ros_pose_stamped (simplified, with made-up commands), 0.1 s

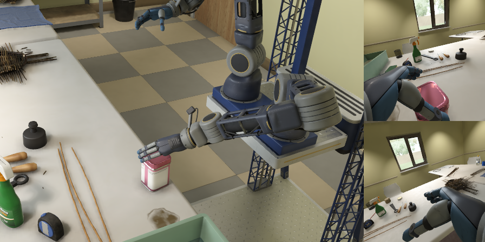R 488 -368 366, 65 63 -42, 71 -71 2, 81, tips 13 -10 103, 18 89 104, 3 90 105, -11 90 102. L 665 55 137, 14 -64 -76, -99 -10 -10, 81, tips 15 18 99, 18 -98 99, 3 -98 100, -11 -98 97. Camera 1208 1086 1022, -44 -71 -55, -87 48 6
right_pose: {position: {x: 0.4884, y: -0.3678, z: 0.3655}, orientation: {x: -0.776, y: -0.327, z: -0.502, w: 0.197}}
right_gripper: {position: 0.0806}
right_thumb: {thumb_x: 0.0125, thumb_y: -0.0103, thumb_z: 0.1033}
right_index: {index_x: 0.0178, index_y: 0.0890, index_z: 0.1043}
right_middle: {middle_x: 0.0033, middle_y: 0.0896, middle_z: 0.1053}
right_ring: {ring_x: -0.0106, ring_y: 0.0899, ring_z: 0.1022}
left_pose: {position: {x: 0.6646, y: 0.0546, z: 0.1367}, orientation: {x: 0.685, y: -0.640, z: 0.288, w: 0.195}}
left_gripper: {position: 0.0806}
left_thumb: {thumb_x: 0.0153, thumb_y: 0.0180, thumb_z: 0.0994}
left_index: {index_x: 0.0177, index_y: -0.0982, index_z: 0.0992}
left_middle: {middle_x: 0.0033, middle_y: -0.0985, middle_z: 0.1004}
left_ring: {ring_x: -0.0106, ring_y: -0.0985, ring_z: 0.0971}

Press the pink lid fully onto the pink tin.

right_pose: {position: {x: 0.4885, y: -0.3680, z: 0.3651}, orientation: {x: -0.776, y: -0.327, z: -0.502, w: 0.197}}
left_pose: {position: {x: 0.6543, y: 0.0701, z: 0.1669}, orientation: {x: 0.685, y: -0.640, z: 0.288, w: 0.195}}
left_thumb: {thumb_x: 0.0123, thumb_y: 0.0190, thumb_z: 0.0985}
left_index: {index_x: 0.0178, index_y: -0.0976, index_z: 0.0995}
left_middle: {middle_x: 0.0034, middle_y: -0.0983, middle_z: 0.1005}
left_ring: {ring_x: -0.0101, ring_y: -0.0992, ring_z: 0.0972}
